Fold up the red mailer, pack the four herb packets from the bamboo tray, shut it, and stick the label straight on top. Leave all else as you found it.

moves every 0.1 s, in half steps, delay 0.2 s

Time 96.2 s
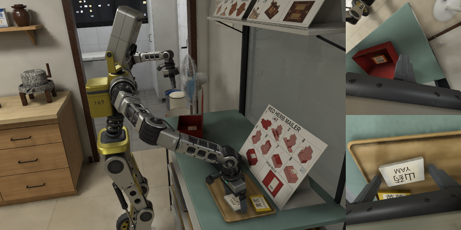C523 R550689458516598506466500594107e475608462 L493635674513598485561504580000e419588709

R500500500500498500474
hold
hold
hold
hold
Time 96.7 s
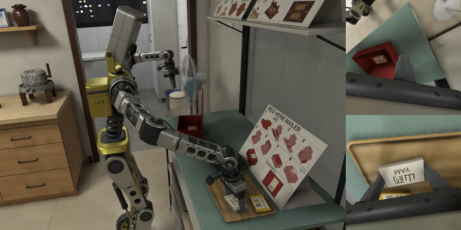C523 R550689458516598507465500594087e475608462 L493635674513598485560504580000e419588709

R500500500500500500492
hold
R500500500500500500504
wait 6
R495464511500506500500
R490432527500510500500
R474426560500514500500
R462440594500514500500
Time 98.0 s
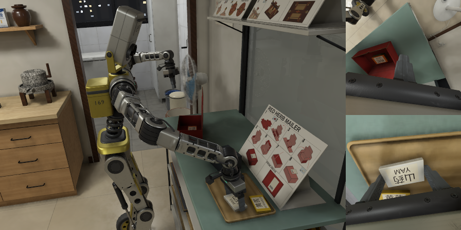C523 R550686459516598506467500594086e473606461 L493635674513598485560504580000e419588709

R456446607500512500500
R454448611502512499500
R453452613503510500500
R454456614501508502500
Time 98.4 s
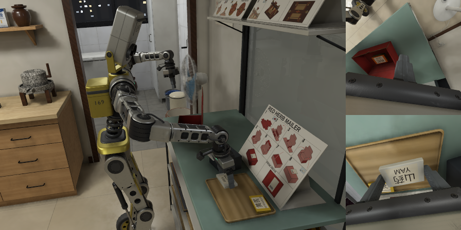C523 R542670479518598504477501597086e464600456 L493635674513598485560504580000e419588709

R456464617501508502500
R457472622501508502500
R458478624501506502500e555510525
R458482624501504502500e567508535
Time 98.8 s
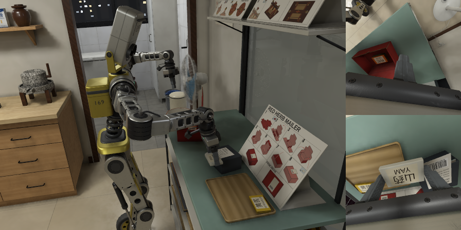C523 R532661504518598503484500599086e468601458 L493635674513598485560504580000e419588709

R459488625501504502500e577514546
R461494624501504502500
R466496625501504502500
R472498629501504502500
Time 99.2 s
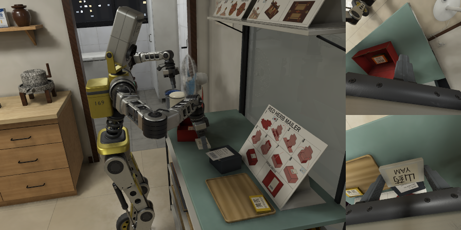C523 R523658532518598502487500599086e484604467 L493635674513598485560504580000e419589709

R477502630501506502500
R482506629501506502500
R487508630501506502500
R494510630500506500500
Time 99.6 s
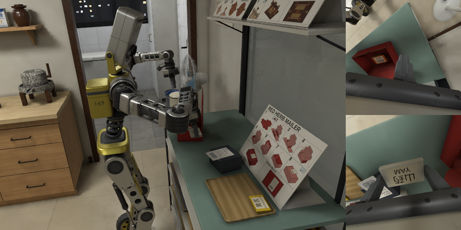C523 R518658559517599502491500600086e503609490 L493634674513598485560504580000e419589709

R500512630500506500500e535506632
R502514629502506499500
R504516630502508499500
R505518627500508497500
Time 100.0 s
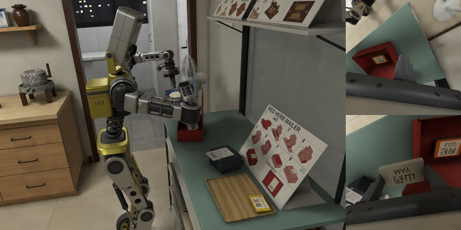C523 R517660588516599500496501600086e512611519 L493634674513598485560504580000e419588709

R507522616500512497500
R506526594502514499500
R504518554502510499500
R503508518
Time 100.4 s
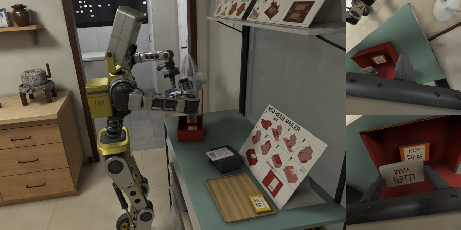C523 R518664611517599498503501600086e510613540 L493635674513598485560504580000e419589709

hold
hold
hold
hold
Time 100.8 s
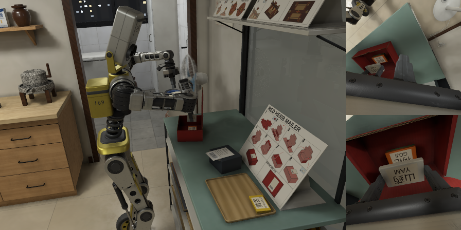C523 R518666618517598498508500600086e508614547 L493634674513598485561504580000e419589709

R500526500
R500552500
R500562500e493524500
R502560499e494518499
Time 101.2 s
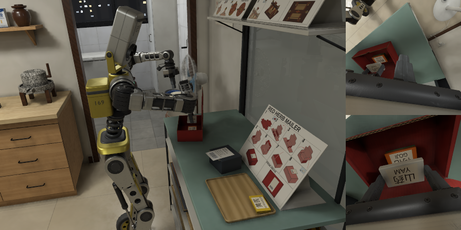C523 R518672618517598498508501600086e508617547 L493635674513598485560504580000e419589709

R500548500e493520497
R500534500502500499518
R500516500
R500504500500500500500
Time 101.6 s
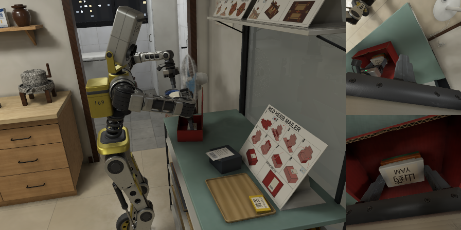C523 R518683618518598499508500600101e506621547 L493635674513598485560504580000e419589709

R500500500
hold
hold
R501464484500498497500
R502432464500496493500
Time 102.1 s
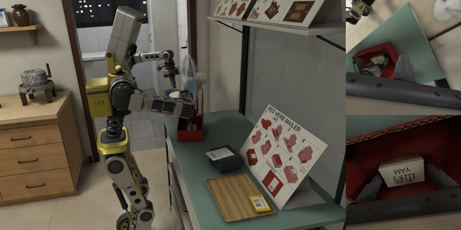C523 R518683618518598499508500600104e506621547 L493635674513598485560504580000e419589709

R503428432500496490500
R502442400500496490500e525466401
R502450383500496493500
R501454378500496493500
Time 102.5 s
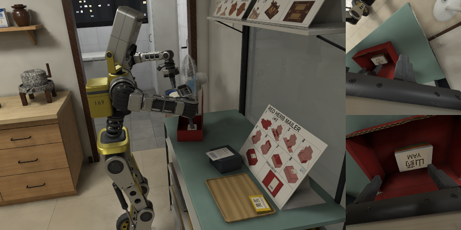C523 R519669604524597500504499600104e511615533 L493635674513598485561504580000e419589709

R503458377498496494500
R508462377498498494500
R515468376498498494500e468470373
R519474376498498494500e454470373
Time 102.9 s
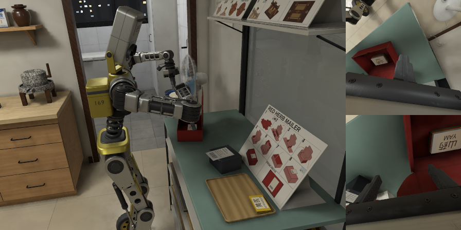C523 R519660578529596501502499600104e509609506 L493635674513598485561504580000e419589709

R524480375498498494500e438476375
R531486375498498494500e425480384
R538492377498498494500e415482396
R541496379498500494500
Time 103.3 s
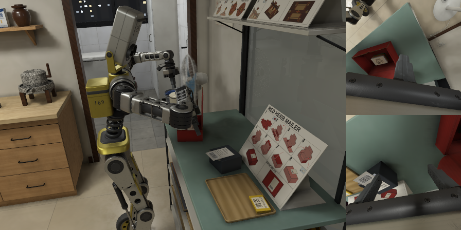C523 R523655554534594501500499600104e501605485 L493635674513598485561504580000e419589709

R544502380500500493500
R547506380500500493497
R551508382500500493500
R552512384499500491500
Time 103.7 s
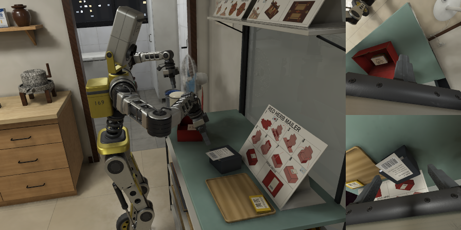C523 R532655528538592501499499600104e481602465 L493635674513598485561504580000e419589709

R552514384499498491500
R553516386500498493500
R555518387499498491500
R555522387499498491500
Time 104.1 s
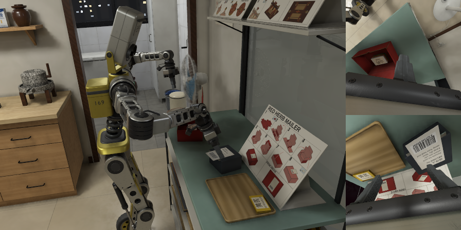C523 R545658499544590501498499600101e463599456 L493634674513598485560504580000e419589709

R556528389500498490500
R557530390502498489500
R558534392502496489500
R557536398501494487500
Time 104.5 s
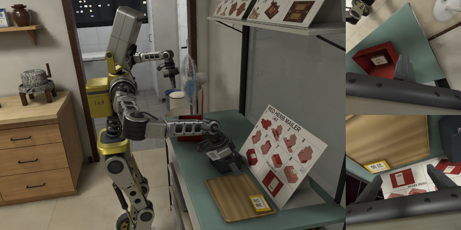C523 R557664474550586502496499600101e462599455 L493635674513598485561504580000e419589709

R549540418500494483500
R535540443499494481500
R519526472499496488500
R507510493
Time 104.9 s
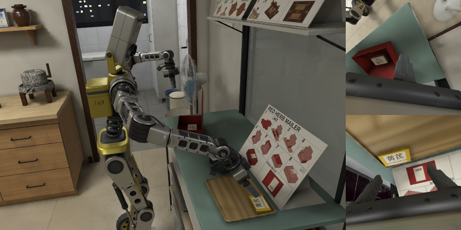C523 R567672455560580505492500600101e467603457 L493635674513598485561504580000e419589709

hold
hold
hold
hold
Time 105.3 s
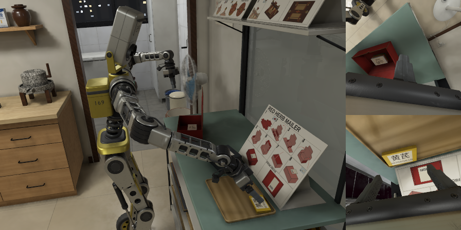C523 R568673454561579505491500600101e468604458 L493635674513598485560504580000e419589709

R511526502e521504509
R523550501
R526552501499498498500
R518548502
R510532500
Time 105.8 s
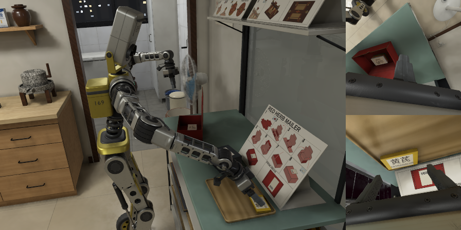C523 R571680455561579506491500600101e474607461 L493635674513598485560504580000e419589709

R504520502
R501510504
R498504511
R497500520
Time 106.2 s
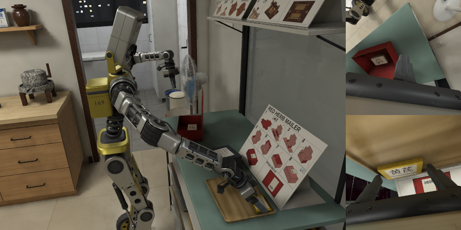C523 R573686455561579506490500600101e476610463 L493635674513598485561504580000e419589709

R497500524
hold
R499500506
hold
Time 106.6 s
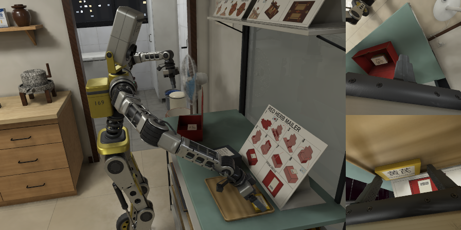C523 R573687458561579505490501600101e476609463 L493635674513598485560504580000e419589709

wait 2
R501498502
R500498507
R499498516
hold
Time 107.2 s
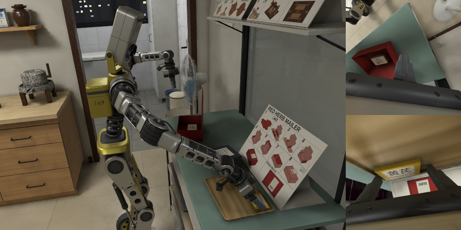C523 R573686459561579505491501600101e476609463 L493635674513598485560504580000e419589709

hold
R500500500
hold
hold
R499506498
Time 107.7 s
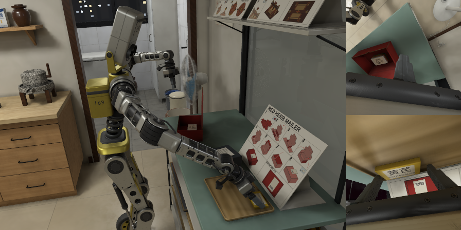C523 R573686461561579505490500600101e476608462 L493635674513598485560504580000e419589709

R500512497500500500480
R502510499
hold
hold
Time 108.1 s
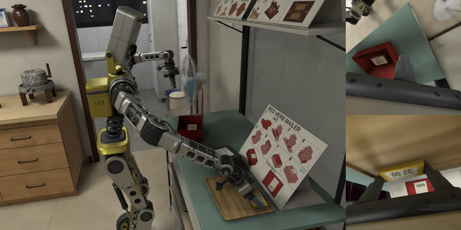C523 R573687461562579505491500600086e476609463 L493634674513598485561504580000e419589709

hold
R498504501500500500492
hold
R498504501501500502504
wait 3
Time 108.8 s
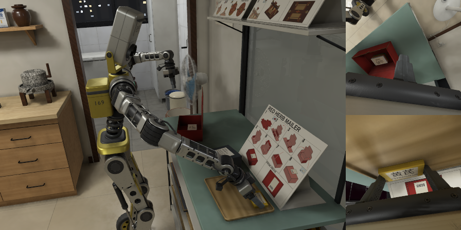C523 R573687461561579505491500600086e476609463 L493635674513598485560504580000e419589709

R497468510500502500500
R493434525
R485422558502504499500
R476434591503506500500
R471442604500506500500
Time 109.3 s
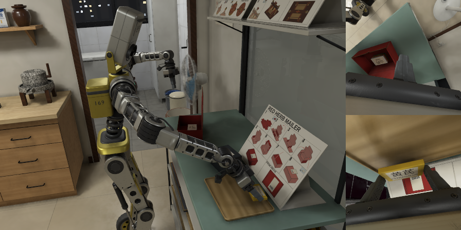C523 R571677467562579505492500600086e471604459 L493635674513598485560504580000e419589709

R466446608500504500500
R458458609502504499500
R449470610
R442480611501502502500
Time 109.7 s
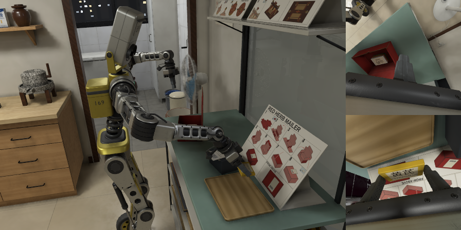C523 R565666487562579503496500600086e468601458 L493635674513598485560504580000e419589709

R438486609501502502500e521498509
R434492607
R432496605502502499500
R429504603
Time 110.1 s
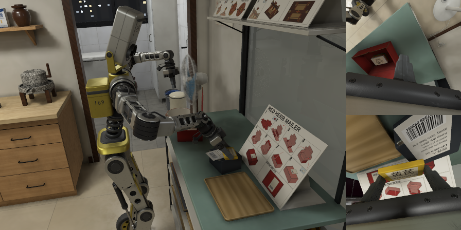C523 R550661514562578502498500600086e471601459 L493634674513598485561504580000e419588709

R429504603501502502500
R427506601e570522553
R429506603500502500500
R430506604500502500500
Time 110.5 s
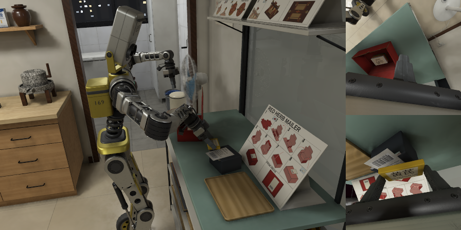C523 R536662534562578501499499600086e480605464 L493635674513598485560504580000e419588709

R434508607500502503500
R438508609e575542626
R444506611500502500500e563540639
R452504615500502500500e546540647
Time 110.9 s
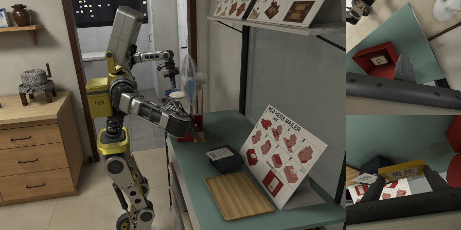C523 R522663557562579500501499600086e497613483 L493634674513598485560504580000e419589709

R461504621e534520650
R477502622501502502500e528476649
R495500624500502500500e519446644
R512498624500502500500e502458626
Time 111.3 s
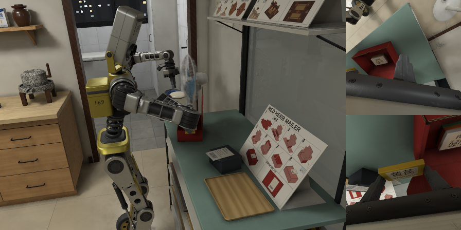C523 R512664586562579499503500600086e510617522 L493635674513598485560504580000e419588709

R522498620501502502500e486484608
R524506609501504502500e478502592
R522514590500504500500e475508575
R513510552
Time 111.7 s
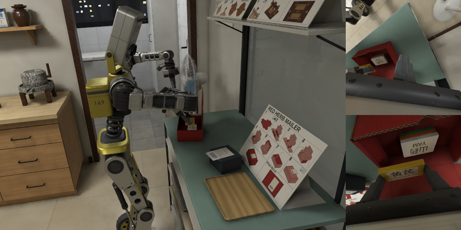C523 R516665612561579495507501600086e509612547 L493635674513598485560504580000e419589709

R506504518
hold
hold
hold
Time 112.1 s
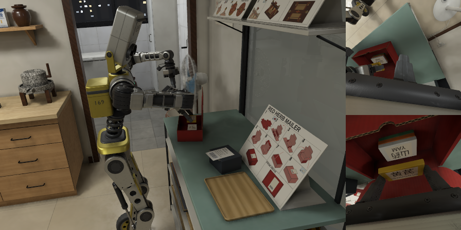C523 R518666618561579495507500600086e506613553 L493634674513598485561504580000e419588709

hold
R499538498
R499572498
R500566500
R500538500502500499518
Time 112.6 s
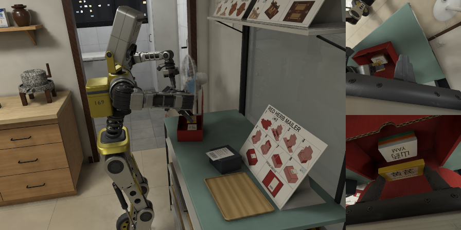C523 R518669618561579495507500600086e506615553 L493634674513598485561504580000e419588709

R500516500
R500506500
hold
hold
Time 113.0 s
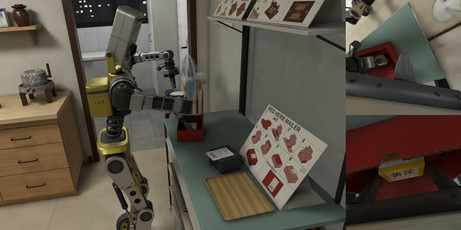C523 R518679618562578496507500600104e504620553 L493634674513598485560504580000e419588709

hold
R495470493502500506500e512478489 L521486470502484499500
R490444480505500514490 L541470441502470496500
R480442445507498520500 L552462426502472496500
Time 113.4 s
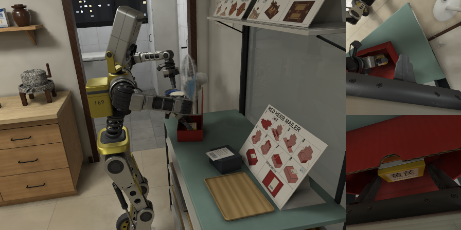C523 R518677618560580496507500600104e505619552 L495634672514598486557503582000e421587709

R466454411506498523468 L553462423500476497500
R462458395508498521500e525484387 L553462423500480497500
R466460391508498521461 L551462424500482497500
R480462394506496525500 L551462424500480497500e573452455
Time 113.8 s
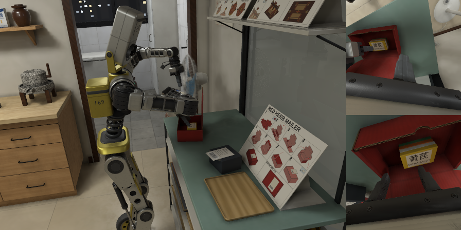C523 R511666601548588502506494600062e511614533 L506625655519598491540501592000e438578704

R494464399507494530468 L553464423500480497500e570452447
R515468408509492533500 L554462424500482497500e567456442
R538472419508492536500 L554464424499482496500e565464439
R569472438509496533500 L560474430499478496500e562470436
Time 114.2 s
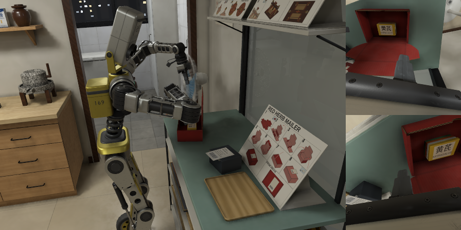C523 R510658580528595510503489599000e509610504 L517617639521598494526500596000e454568692

R590472458511502529500 L569490438499478496500e560480433
R584478487512504523500 L571514459499482496500
R563484509511502519500 L565530478499486496500
R532492514505502511500 L540524494
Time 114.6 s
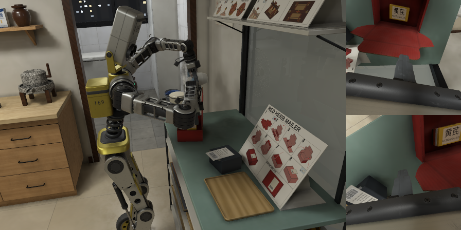C523 R526652570506598518506481598000e504607491 L531615625524597498511499599000e467564678

R509498506 L513510501499498498500
hold
hold
R502500499500500500500 L497514502
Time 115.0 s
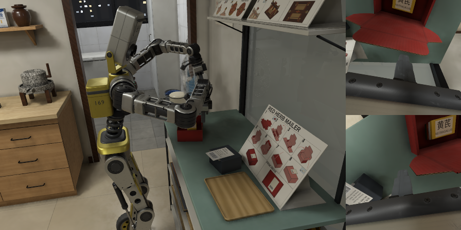C523 R530651572501598521508479598000e505607493 L536618624526597498508500600000e470566675

L494528502
R500500500 L496528501
L497518502
L484508502
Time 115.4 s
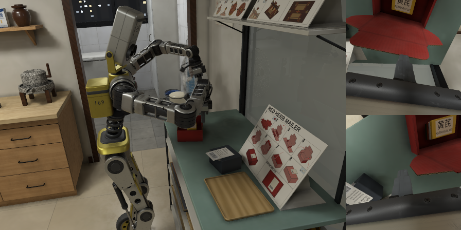C523 R530651572501598521508479598000e505607493 L536622624526597498508500600000e470567676

L470508502
L458512503e480492520
L449520504
L446534504
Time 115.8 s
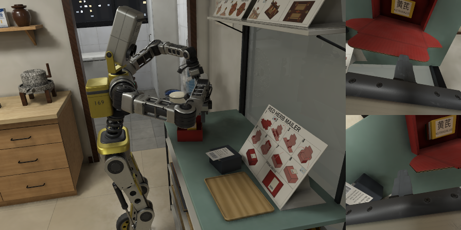C523 R530651572502598521508479598000e505607493 L530623625527596498508500600000e467566679

L448550503
L458574503501500504500
L472586503
L491572501
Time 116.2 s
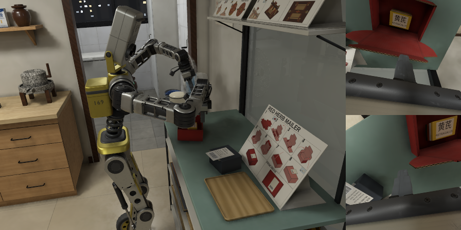C523 R530651572502598521508479598000e505607493 L520627626527596498508500600000e463567684

L503558500e514518495
L512548499
L519540499
L523536498
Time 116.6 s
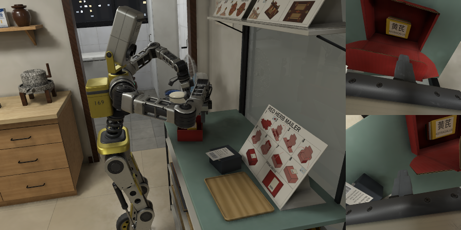C523 R530651572502598521508479598000e505607493 L518642626526597498508500600000e465572685

L523526498
L501496502
L480460502
L487426502
